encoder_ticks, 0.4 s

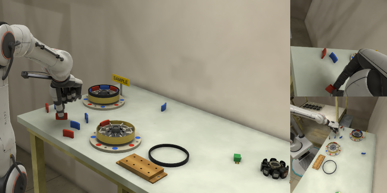R joints -54 -2 120 12 27 -33, 343 477 908, 3 6 -100, 42 90 7, 0, tips 21 55 176, 23 77 178, 9 62 95, -14 58 84, -30 58 76. Torso joints 371. Base. Camera 12 -907 1544, 41 83 -37, 90 -43 4
1433,2023,3412,2188,2350,1678,0,21,55,176,23,77,178,9,62,95,-14,58,84,-30,58,76,371,0,0,2048

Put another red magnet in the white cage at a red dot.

1468,1929,3439,1981,2405,1925,0,22,66,172,25,66,174,9,63,90,-14,59,81,-30,59,73,371,0,0,2048
